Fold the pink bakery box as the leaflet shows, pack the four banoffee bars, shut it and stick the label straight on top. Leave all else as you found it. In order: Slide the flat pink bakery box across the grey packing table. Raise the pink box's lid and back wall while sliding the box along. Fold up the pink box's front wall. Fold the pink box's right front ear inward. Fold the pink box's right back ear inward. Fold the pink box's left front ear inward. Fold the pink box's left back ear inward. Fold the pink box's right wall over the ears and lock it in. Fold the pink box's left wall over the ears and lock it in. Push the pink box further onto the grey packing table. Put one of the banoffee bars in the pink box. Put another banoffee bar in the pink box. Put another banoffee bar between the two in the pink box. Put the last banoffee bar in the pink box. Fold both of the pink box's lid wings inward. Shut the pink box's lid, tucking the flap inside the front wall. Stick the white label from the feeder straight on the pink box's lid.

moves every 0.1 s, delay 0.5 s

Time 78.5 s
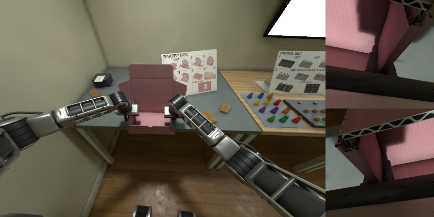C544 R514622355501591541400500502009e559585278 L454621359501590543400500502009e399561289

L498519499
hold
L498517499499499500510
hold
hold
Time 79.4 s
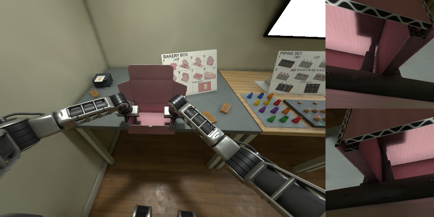C544 R514622355501591541400500502009e559585278 L454623358502591542400501502020e400562288

hold
L498511501
hold
L498511501501500500506
hold
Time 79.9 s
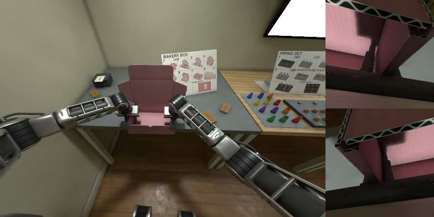C544 R514622355501591541400500502009e559585278 L454623358501591541400500502011e400562289

L499511501
hold
hold
L499513501
L499514501
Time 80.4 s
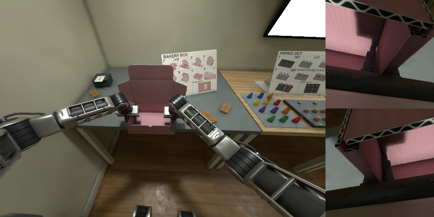C544 R514622355501591541400500502009e559585278 L454623358502591541400501502017e400562289

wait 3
L498511501
L498508501
L499505501
L499503501
L499500501
L499498501
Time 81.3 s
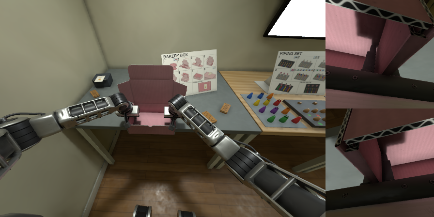C544 R514622355501591541400500502009e559585278 L454623358502591541400501502017e400562289

hold
hold
L500500500501500500500
L500500500501500500483
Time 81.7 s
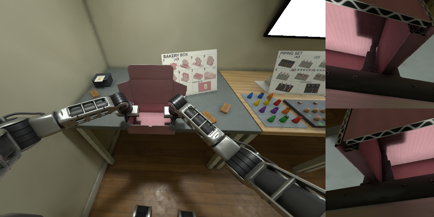C544 R514622355501591542400500502009e559585278 L454623358501591541400500502017e400562288

hold
L499500500
L500500500
hold
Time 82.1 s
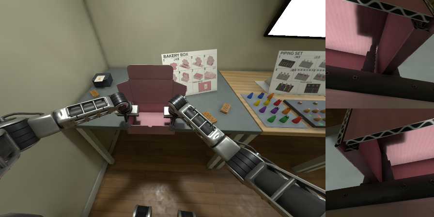C544 R514622355501591542400500502009e559585277 L454622358501591542400500502017e400562288

hold
R501500501 L502500502e502497503
R508500508 L509500509
R516500516500501500500 L517500517
R520500519 L520500521500501500500
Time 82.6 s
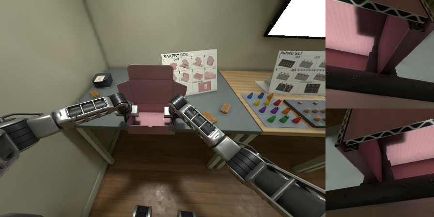C544 R514622355501591542400500502009e559585277 L454622358501591542400500502009e399562288

R520500520 L521500522
R520500520 L520500521
R519500518501501500500 L519500520500501500500
R511500511 L512500512
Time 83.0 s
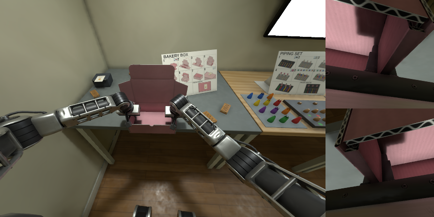C544 R519623360501591542400500502009e560583279 L458623363501591542400500502009e404562291

R504500504501500500531 L504500504500500500531
R500499501
R500498499 L500497499
R500489496 L500488496
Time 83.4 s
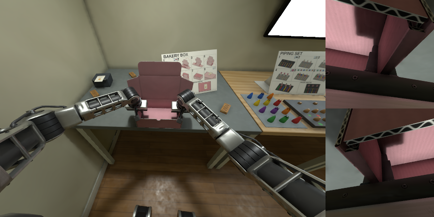C544 R527623367501591542400500504009e562580282 L467623372502591542400500504009e415563297

R500479491 L499477491
R499467485498500500500 L499467484499500500500
R499460481497500500505 L499460478497500500505e484483500
R499456479496500500500 L499457475496500500500e484481500
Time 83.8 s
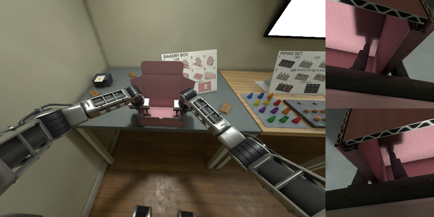C544 R527622368501591542400500503040e562579282 L467622372502591542400500504040e416562298

R499459480496500500500 L499460476e487483500
R499474488 L499475485498500500500
L499492494
R501500500
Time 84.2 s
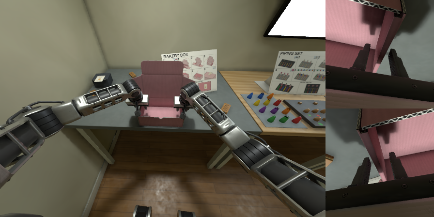C544 R527607361501592540400500503045e565579282 L467606364502592540400500504045e410558297

R500500500 L500501500
hold
hold
hold
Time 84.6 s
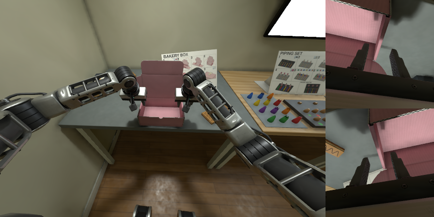C544 R526597357501593538400500503045e566577284 L467597359502592538400501504045e406553297

Re506495503
Re515487506
Re521481508
R500500500e521478509
Re519477509
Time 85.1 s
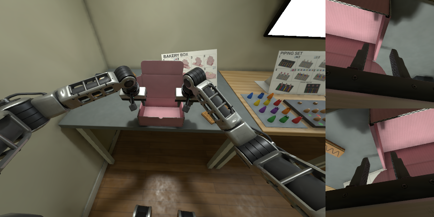C544 R526597356501593538400500503045e566577284 L466597358502593538400500504045e406553297

Re518476509
Re516475508
Re514473508
Re510478506
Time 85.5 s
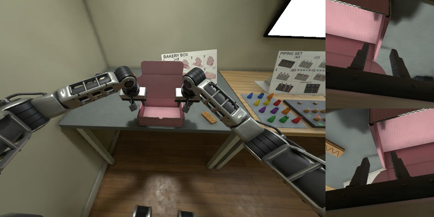C544 R526598356501593538400500503045e574570287 L466598358502593538400500504045e406553297

hold
hold
R504499498 L498497499500498500500
R522489491500495499500 L487482492503491499500
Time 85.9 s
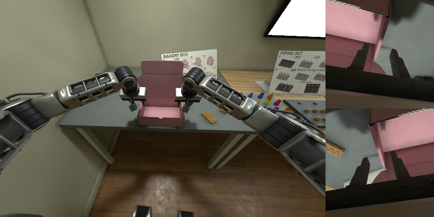C544 R526598356501593538400500503045e581559291 L467598359502593538400500504045e406553297

R541478483500491498500 L474465485506483498500
R550472479500489498500 L468456483507478497500
R551472479500488498500e546483472 L468456487507477497500
R551473480500488498500e543481469 L468458502507478498500
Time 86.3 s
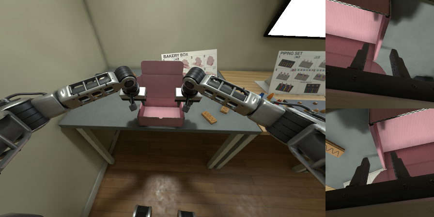C544 R527597356501593538400500503045e582556291 L466597358501593538400500503045e406553297

R551472479500489497500 L470459519507479498500
R551472479500489497500 L474464533506481498500
R550472479500488498500 L479469542506484498500
R551473479500488498500 L481472546505486498500
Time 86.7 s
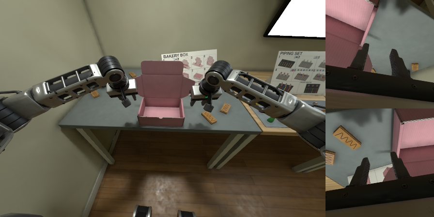C544 R547587348498592538401503488045e601551281 L454580352493589546404506474045e397548292

R551473479500489498500 L482472546505487498500
R550472479500489498500 L482471547506486499500
R547474481500489498500 L483474544505487499500e524479516
R530484488500493498500 L490484527503492499500e515486509
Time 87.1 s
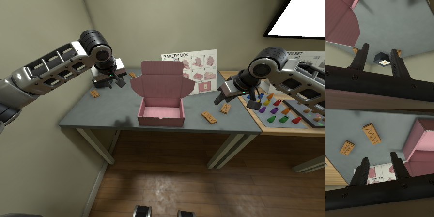C544 R568575339494592538405506471045e617544265 L442565365482584551415512449045e399542295

L496494509
hold
hold
hold
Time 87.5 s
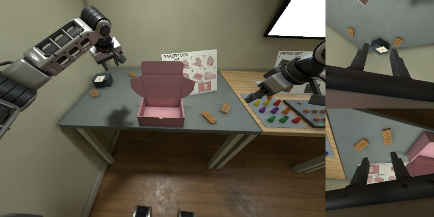C544 R590563330491592538411509455045e625537249 L434553384474582551428518434045e409535302

B493500500
B479500500
B464500500
R500498497500500500500 L500497497 B453500500
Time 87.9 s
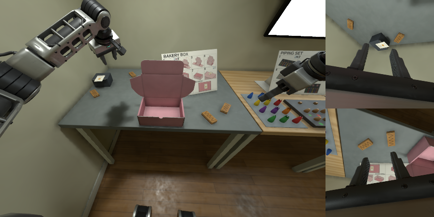C544 R593561329491592537412510454045e626536247 L433551386473581552429519432045e410533303

B445500500
B441500500
B441500500
B446500500
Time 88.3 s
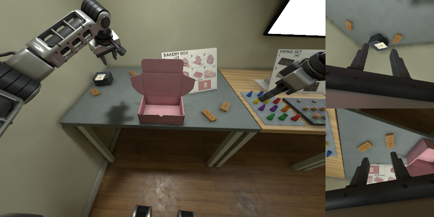C545 R592561329491592537412510454045e626536247 L433551386473581552429519432045e410533303

B454500499
B465500499
B479500500
B493500503
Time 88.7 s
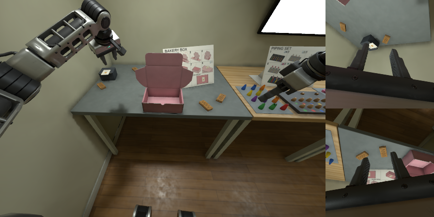C544 R593561329491592537412510453045e626536248 L433551387473581552429520432045e410533304

B501500514
B502500532
L498500499 B500500547
R498499500 B499500552
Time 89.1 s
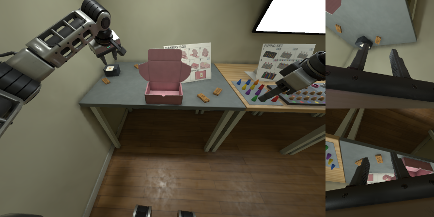C544 R593561329491592537412510454045e626536249 L433550387473581552429520432045e410533304

B499500546
B500500532
R501500499
R502500498 L502500501 B504500501
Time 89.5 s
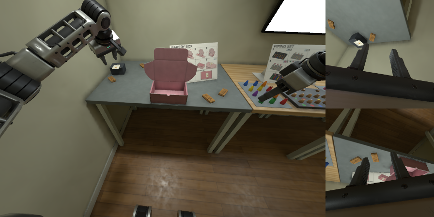C544 R592561329491593537412510453045e626536248 L433551386472581552429519432045e410533303

R502500499 B512500498
B522500499
B530500500
L500501501 B537500500
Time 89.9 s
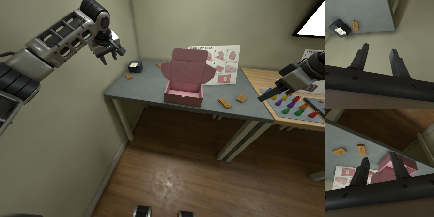C544 R592561329491593537412510454045e626536248 L433551386473581552429520432045e410533303

B544500500
B551500500
B556500500
B561500500
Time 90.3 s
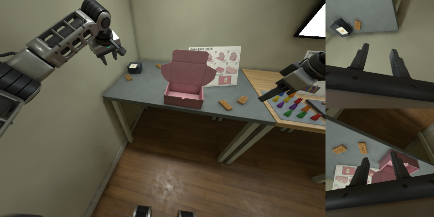C544 R593561329491592537412510453045e626536246 L433551387473581552429520432045e410533301

B565500500
B568500499
B569500499
B570500500
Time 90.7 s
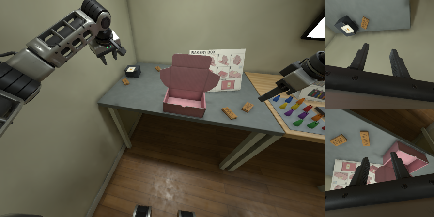C544 R593561329491592537412510453045e626536244 L433551387473581552429519432045e410533300

B570500500
B569500499
B567500499
B563500500
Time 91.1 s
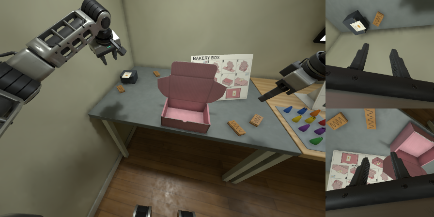C544 R593561329491593537412510453045e626536248 L433551387473581552429519432045e410533303

B559500500
B554500500
B549500500
B542500500
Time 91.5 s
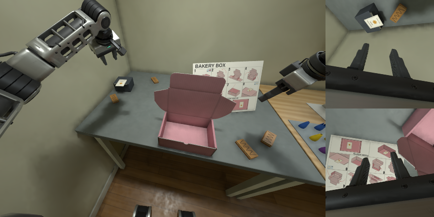C544 R593561329491593537412510453045e626536248 L433551387473581552429519432045e410533303

B534500499
B526500499
B519500500
B510500500
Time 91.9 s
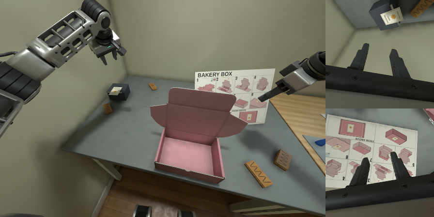C544 R593561329491593537412510453045e626536247 L433551387473581552429519432045e410533303

B503500498
B500500490
B500500478
R501500500 B500500465
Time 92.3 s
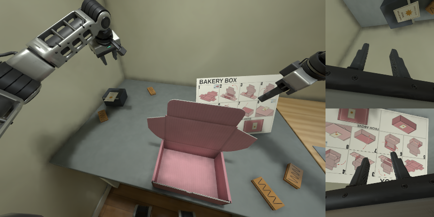C544 R593561329491593537412510453045e626536247 L433551387473581552429519432045e410533303

L502500501 B500500454
R501500499 B500500445
B501500437
L501500500 B501500430
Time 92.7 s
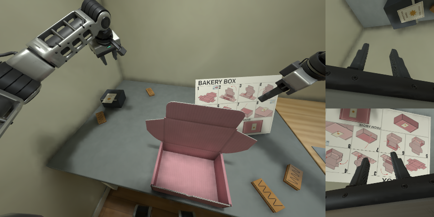C544 R593561329491593537412510453045e626536248 L433551387473581552429520432045e410533303

R501500499 B500500426
R501500499 B500500424
B500500424
B500500426
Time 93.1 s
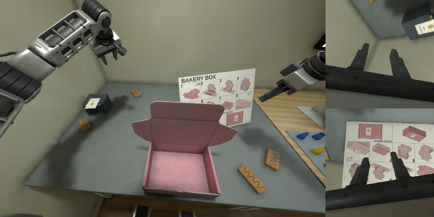C544 R593561329491592537412510454045e625536251 L434551387473581552429519432045e408533301

B500500430
B500500436
B500500444
R499500500 B500500454
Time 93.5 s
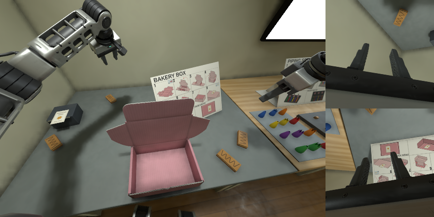C544 R593561329491592537412510453045e625536251 L434551387473581552429519432045e408533301

L499500500 B500500464
R499500501 B500500476
R499500501 L498500500 B500500489
R498500501 L498501499
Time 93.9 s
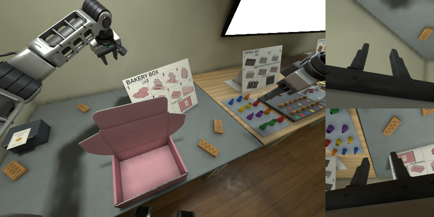C544 R593561329491592537412510453045e625536249 L434551387472581552429519432045e409533302

L498501499
hold
R501500500
hold
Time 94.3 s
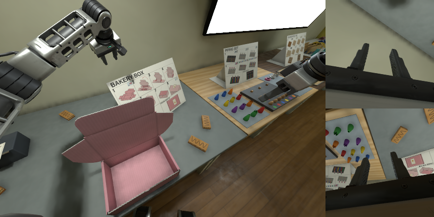C544 R593561329491592537412510453045e626536247 L433551387472581552429519432045e410533303

hold
R487518508497490497513 L476505492498497500509
R475536515493481494526 L451510485497494501519
R468544519491477493500 L440513483496493501500
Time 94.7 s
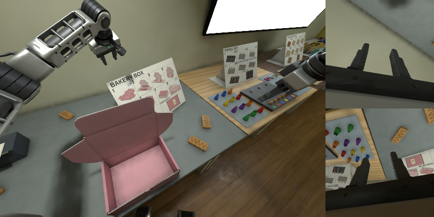C544 R593561329491593537412510453045e626536248 L433551386473581552429519432045e410533303

R469542519492477493513 L442513482495493501505
R471542518492477494500 L444514482496493501500
R471542518492477494513 L445519483496493501506e475504477
R471542518492477493500 L448526484496494501500e478505478
R472542518493477493513 L451533485496494501500e481506479
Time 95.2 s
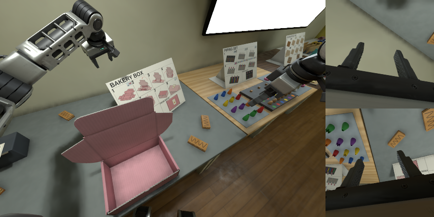C544 R584573334490596526426511434071e621541258 L417555381469583547434516427064e401535297

R472541518493477493500 L456539486497495501500
R474538517493479494500 L460543487497495501500
R483523511496487496500 L462545487497495501500
R494508504 L462545487497495501500
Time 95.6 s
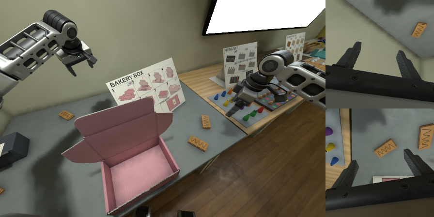C544 R573590341492599513450507413097e610548274 L396561375464585539440511420075e390538288

L462544487497496501500
R501500500500500500500 L462544488497496501500
L462545488498495501500
L465542489498495501500
